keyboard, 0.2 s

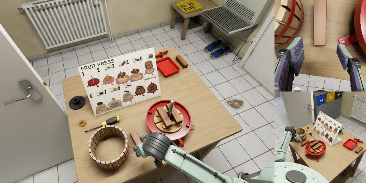R -3 764 262, -18 93 32, 87 0 49, 62. Base. Camera 857, -3 80 60, 100 4 0

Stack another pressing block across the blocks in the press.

> a1 f6 w1
